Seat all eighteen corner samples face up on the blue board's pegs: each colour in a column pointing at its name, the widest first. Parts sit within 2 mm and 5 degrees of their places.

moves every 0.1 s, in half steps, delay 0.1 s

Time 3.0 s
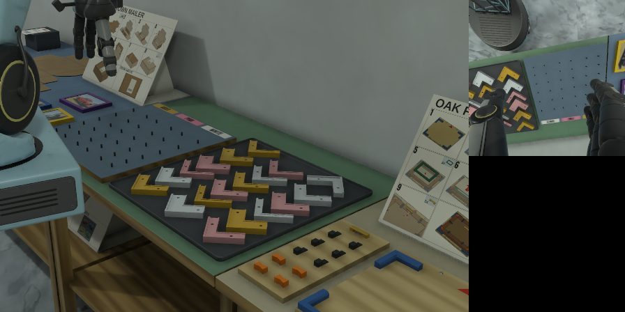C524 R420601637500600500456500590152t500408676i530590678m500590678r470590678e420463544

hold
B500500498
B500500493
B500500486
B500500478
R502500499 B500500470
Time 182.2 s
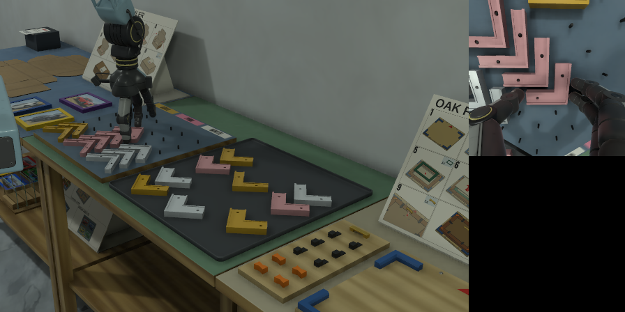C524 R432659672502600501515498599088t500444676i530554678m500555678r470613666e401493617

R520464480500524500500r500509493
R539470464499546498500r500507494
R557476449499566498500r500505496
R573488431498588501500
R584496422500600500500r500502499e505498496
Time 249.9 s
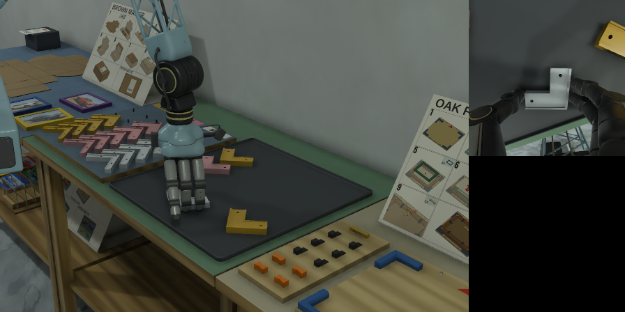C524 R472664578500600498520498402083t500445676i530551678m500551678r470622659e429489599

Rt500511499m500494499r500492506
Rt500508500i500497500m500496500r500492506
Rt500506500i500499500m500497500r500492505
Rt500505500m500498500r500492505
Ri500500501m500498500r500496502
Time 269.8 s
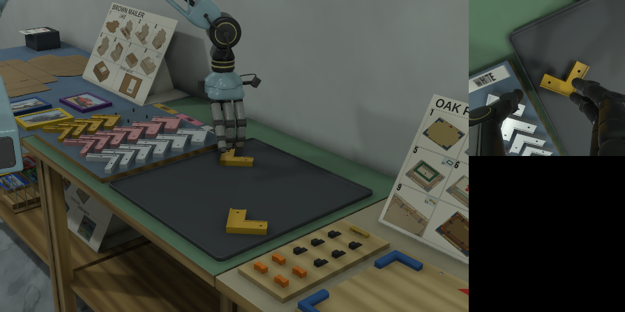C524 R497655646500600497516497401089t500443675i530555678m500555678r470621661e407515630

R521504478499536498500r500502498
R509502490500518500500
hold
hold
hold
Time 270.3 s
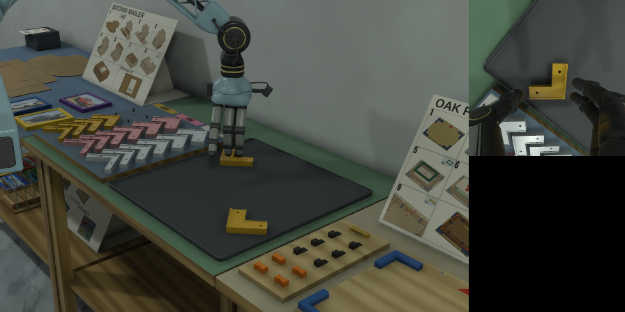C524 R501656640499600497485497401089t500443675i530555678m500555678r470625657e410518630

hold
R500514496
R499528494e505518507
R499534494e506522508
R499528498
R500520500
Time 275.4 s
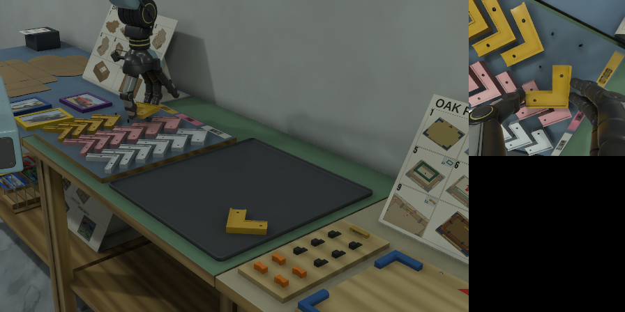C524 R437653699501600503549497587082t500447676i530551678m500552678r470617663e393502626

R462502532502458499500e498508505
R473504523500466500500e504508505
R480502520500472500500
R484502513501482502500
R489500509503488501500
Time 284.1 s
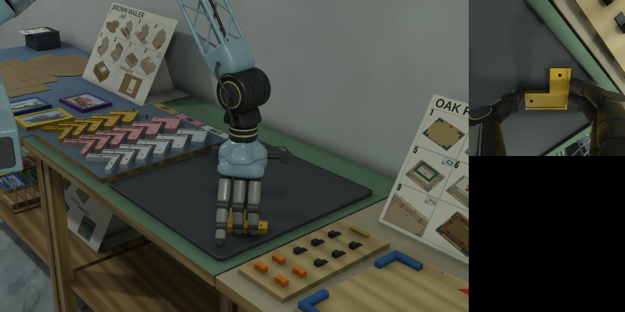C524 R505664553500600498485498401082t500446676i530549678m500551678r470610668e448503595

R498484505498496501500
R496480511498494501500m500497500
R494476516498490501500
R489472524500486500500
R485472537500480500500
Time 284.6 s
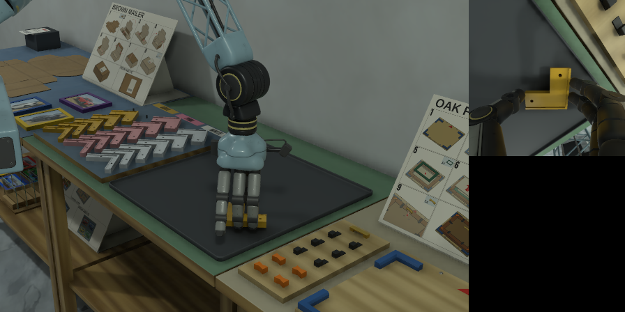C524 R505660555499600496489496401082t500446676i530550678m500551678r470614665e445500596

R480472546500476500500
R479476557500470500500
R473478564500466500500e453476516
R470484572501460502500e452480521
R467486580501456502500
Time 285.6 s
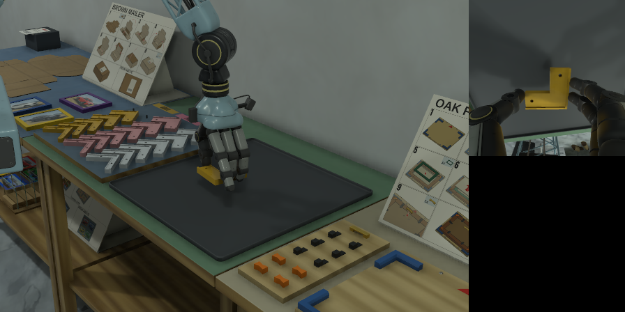C524 R491652590502600497552496415082t500446676i530550678m500551678r470614665e423489603

R452500617503438501500e453496523
R450500620502436499500
R450498622502434499500
R449498624502432499500
R449500624500432500500
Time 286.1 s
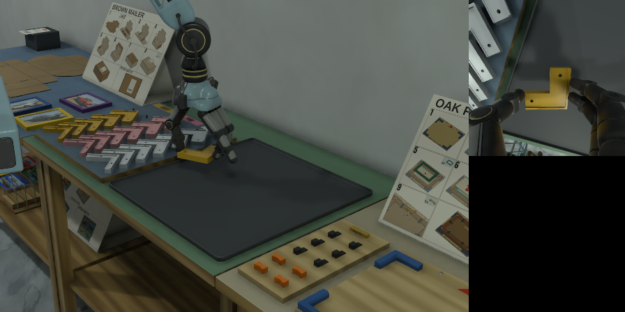C524 R479652619503600499590497456082t500446676i530550678m500551678r470614665e411488609

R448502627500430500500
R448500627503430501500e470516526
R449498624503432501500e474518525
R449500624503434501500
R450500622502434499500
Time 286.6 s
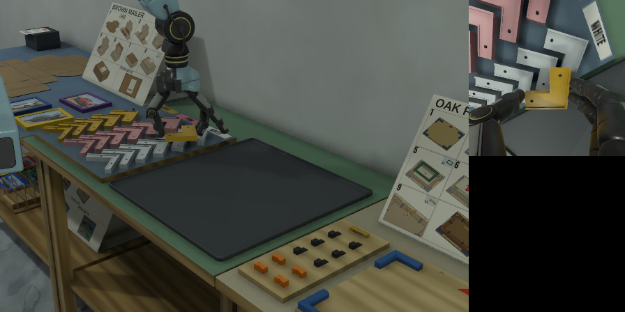C524 R466652651503600500599497515082t500446676i530550678m500551678r470614665e402491615

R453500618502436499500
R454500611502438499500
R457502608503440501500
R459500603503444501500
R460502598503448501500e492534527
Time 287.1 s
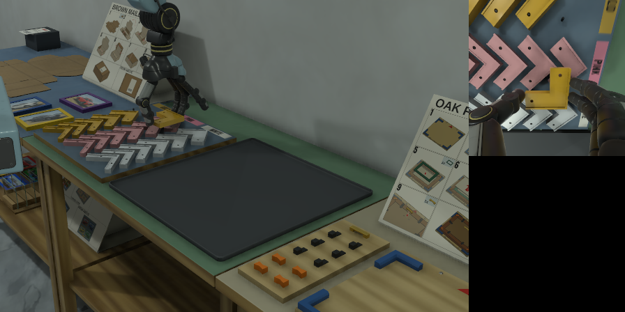C524 R454652681502600502575497566082t500446676i530550678m500551678r470614665e400498621

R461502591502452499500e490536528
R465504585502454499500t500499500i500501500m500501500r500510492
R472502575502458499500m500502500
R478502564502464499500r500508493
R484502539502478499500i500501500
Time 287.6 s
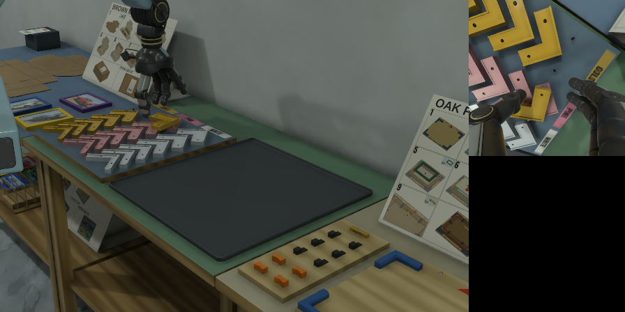C524 R445652704501600503541497591078t500448676i530549678m500549678r470621660e399507628

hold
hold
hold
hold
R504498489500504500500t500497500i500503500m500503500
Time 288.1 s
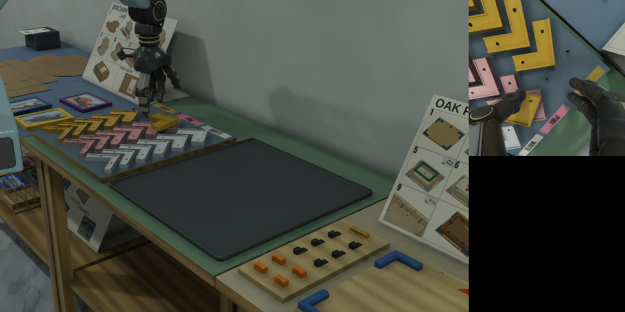C524 R443653709501600503532496595079t500448676i530550678m500550678r470625657e399510629

R510496474500512500500t500495500i500505500m500505500
R521492452500522500500
R528490433500530500500
R533488425498534501500
R531490426498534501500
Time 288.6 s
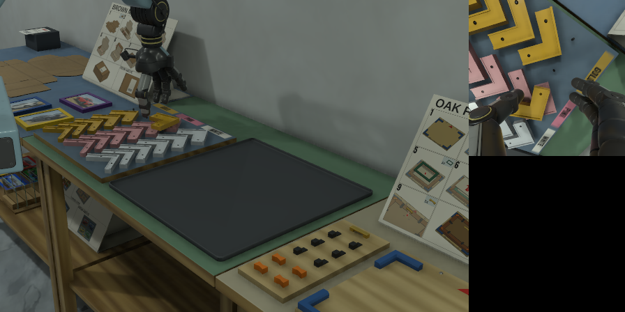C524 R447652700502600503544496590088t500444676i530554678m500555678r470625657e399505626

R523492442498526501500
R516494461500518500500
R508496483
hold
R500500500498500501500
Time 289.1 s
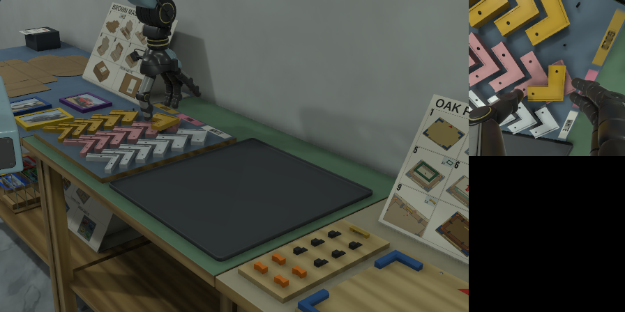C524 R452650688502600503561496579088t500443676i530555678m500555678r470625657e400499622

hold
hold
hold
R499514498
R497526499
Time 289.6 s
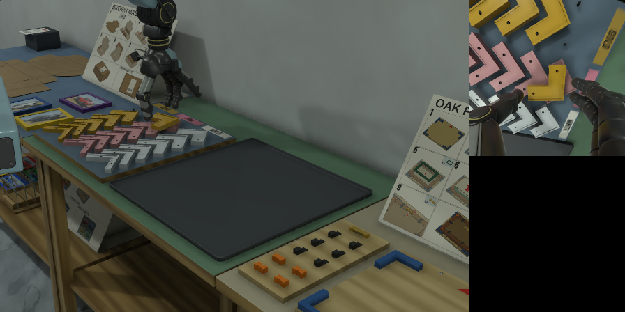C524 R452650688502600502561497579088t500443676i530555678m500555678r470625657e400499622

R497532499
R498528501
R499522498
R502516499
R502508499
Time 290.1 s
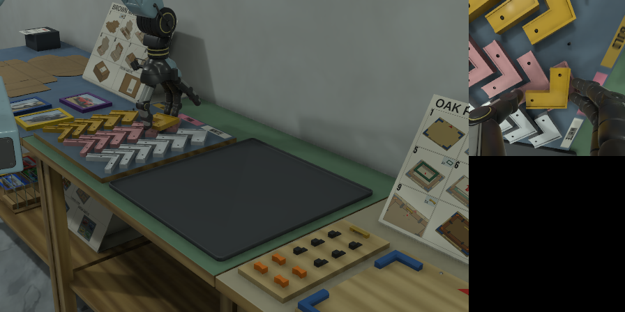C524 R452657688502600502561497579089t500443676i530555678m500555678r470625657e402503624

R500506500
hold
R499502498
hold
hold
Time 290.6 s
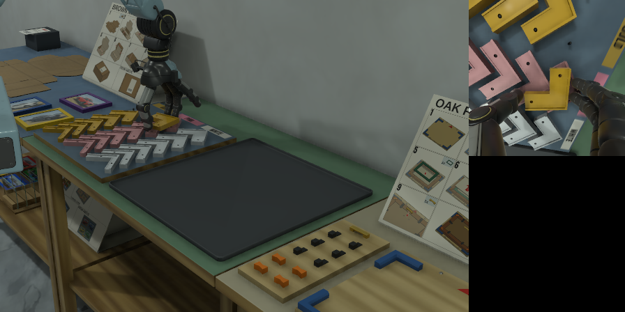C524 R452658688502600503561497579089t500443676i530555678m500555678r470625657e402504625

Rt500504500i500496500m500497500
Rt500502500i500499500m500499500r500500501
Rt500506500i500496500m500496500r500497503
Rt500509500i500492500m500493500r500493506
Rt500511500i500490500m500492500r500493506
Rt500510499m500491499r500492506
Rt500508499m500492499r500492506
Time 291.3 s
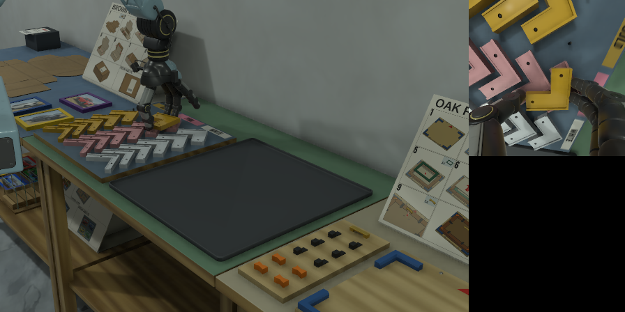C524 R452658688502600503561497579081t500448676i530552678m500552678r470619661e402503624

Rt500506500i500495500m500494500r500492506
Rt500504500i500497500m500495500r500492505
Rt500503500i500498500m500496500r500492505
R500500500t500502500r500496502
R500498500i500498500m500497500r500501499
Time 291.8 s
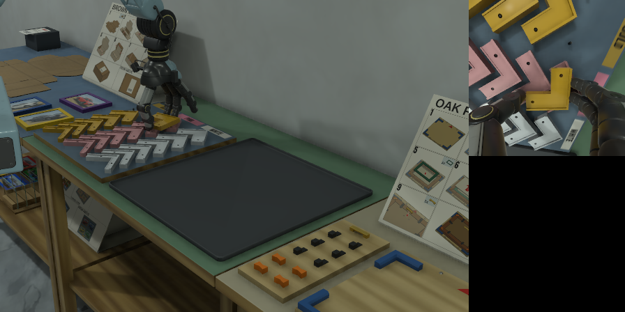C524 R452658688502600503561497579081t500448676i530551678m500553678r470607670e402503624

R500492500m500496500r500505497
R500486500t500504500m500495500
R500480500r500502499e488490497
R500476500r500499501
R500474500r500498501
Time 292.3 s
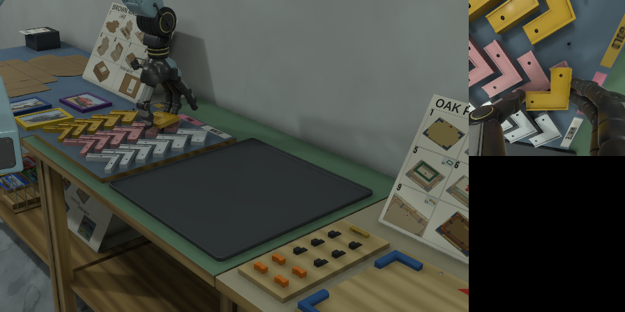C524 R452656688502600502561497579082t500447676i530551678m500552678r470610668e401502624

R502476499r500498501
R502482499
R500490500
R500494500
hold
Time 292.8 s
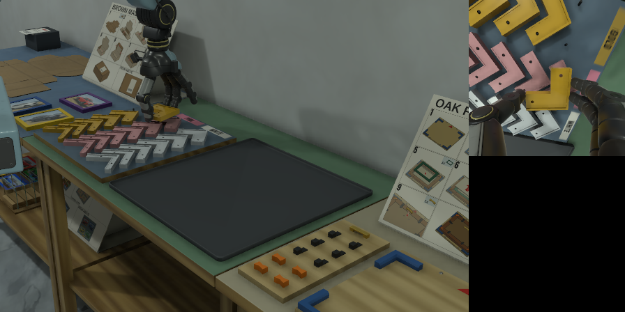C524 R452651688502600502561497579082t500447676i530551678m500552678r470608669e400500622

hold
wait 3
R499500503
R497500508500496500500
R493500514500492500500
R490498522500488500500
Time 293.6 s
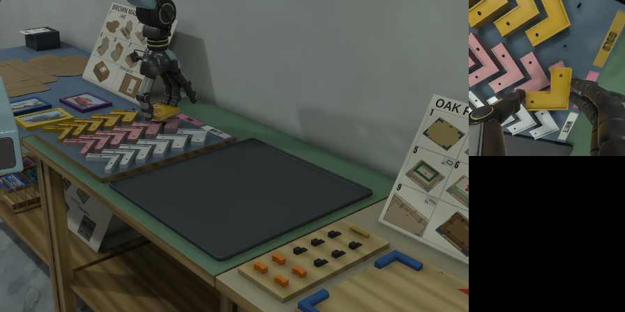C524 R451651689502600502560497580082t500447676i530551678m500552678r470608669e400500623

R487500530500486500500
R484500538500482500500
R481504541500480500500
R480502546502478499500
R479504548503476501500
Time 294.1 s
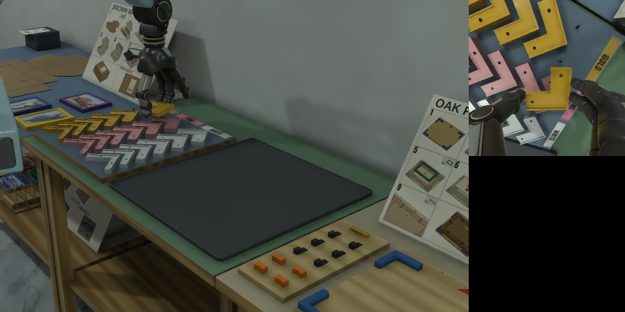C524 R448651697501600502548497588082t500447676i530551678m500552678r470608669e399503625

R480504550501476502500
R482504549500476500500
R479504548502476499500
R480506544502478499500
R484504539503482501500
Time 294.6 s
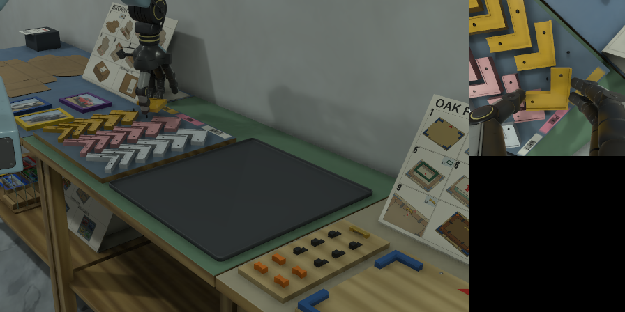C524 R442652710500600503528497596082t500447676i530551678m500552678r470608669e400509629

R486504534501484502500
R490504526500486500500
R493502518500490500500
R494500511
R498500505502498499500
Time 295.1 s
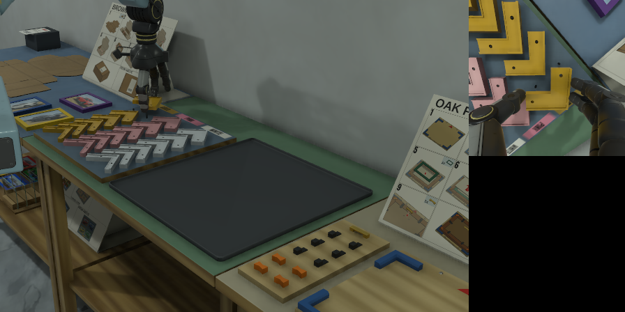C524 R440653717500600503516497599082t500447676i530551678m500552678r470608669e400514632

hold
hold
hold
hold
R491506500
R482514499
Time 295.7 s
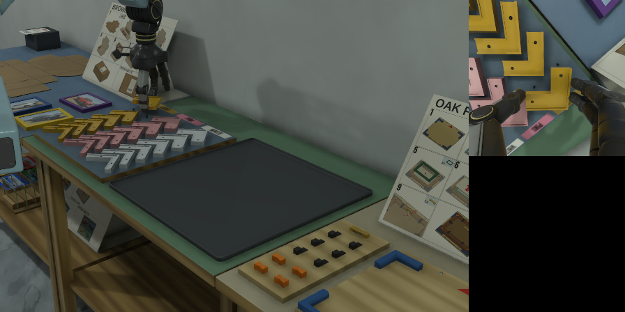C524 R440653718500600503516497599082t500447676i530551678m500552678r470608669e400515632

R480518500e485510511
R486518502
R492514501
R496512500
R499510498
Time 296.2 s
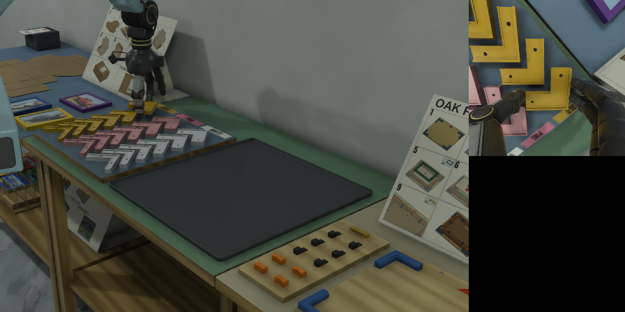C524 R436658718500600503516497599082t500447676i530551678m500552678r470608669e398517633

R499512498
R500512500
R500512500
R500508500
hold
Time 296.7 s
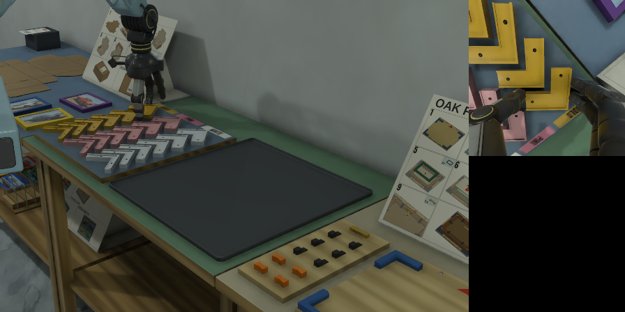C524 R436660718500600503516497599082t500447676i530551678m500552678r470608669e398518634

R500502500r500501499
hold
Rm500496500
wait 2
R500504500t500502500i500499500m500498500
Rt500499500i500499500m500499500
Ri500501500m500501500
Rt500499500
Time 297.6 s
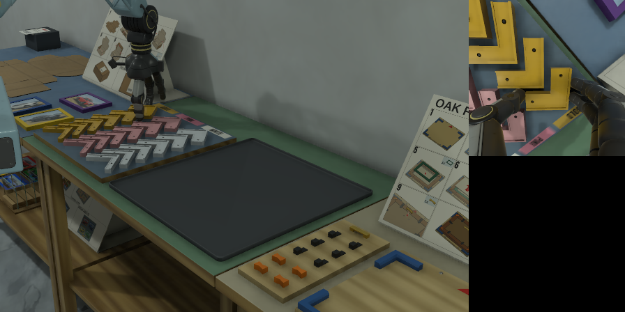C524 R436661718500600503516497599083t500446676i530552678m500553678r470609669e398519634

R501502497t500499500i500502500m500501500
R501496497t500498500i500502500m500502500
R501488497t500493500i500505500m500506500r500501500
R499476498t500489500i500508500m500508500r500508495
R499460498t500490500i500509500m500508500r500511492
R500446500i500506500m500504500r500511492
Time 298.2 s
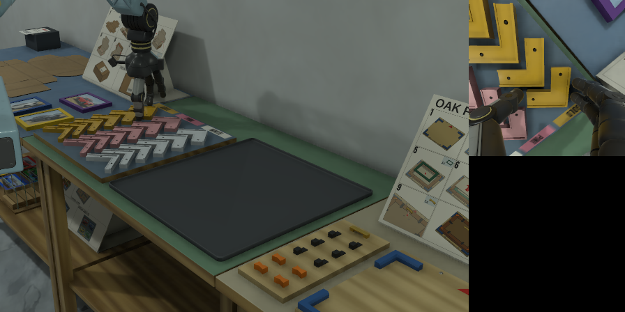C524 R436659718500600503516497599094t500441676i530557678m500559678r470611667e398517634

R500434500r500508493
R500430500r500505496
R500430500
R499434498498500501500r500504496
R500446500r500502498
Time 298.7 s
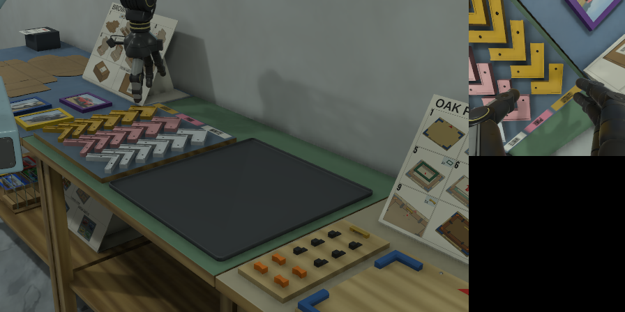C524 R436643718500600504516496599104t500435676i530563678m500562678r470623659e396508629

R500460500r500502498
R500476500
R500486500
R500494500
hold
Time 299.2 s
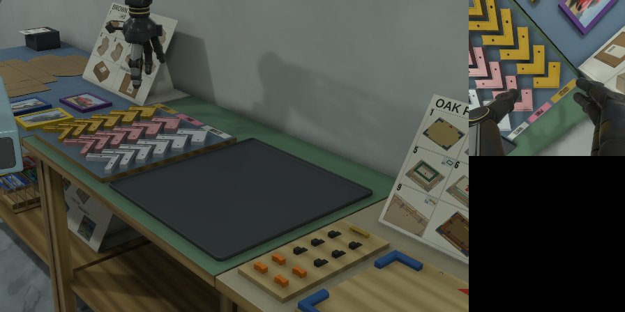C524 R436634718500600503516497599104t500435676i530563678m500562678r470623659e396503626

hold
hold
hold
hold
hold
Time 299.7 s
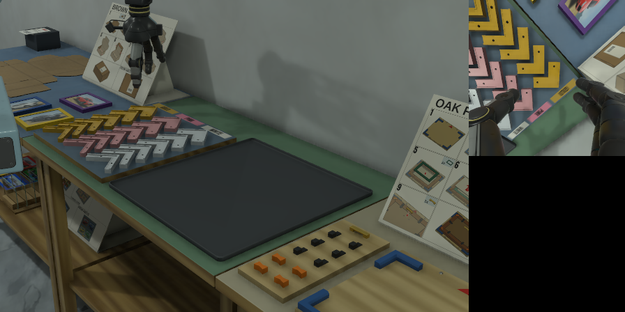C524 R436634718500600503516497599104t500435676i530563678m500562678r470623659e396503626

hold
hold
hold
hold
hold
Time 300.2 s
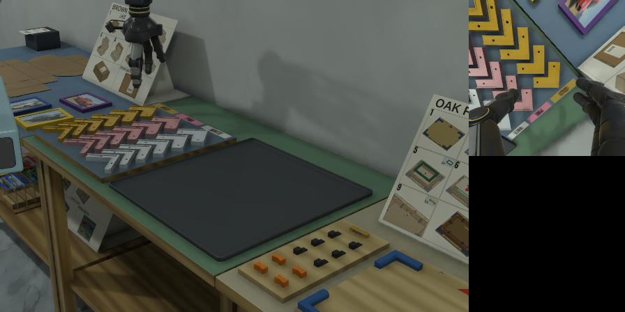C524 R436634718500600503516497599104t500435676i530563678m500562678r470623659e396503626

done
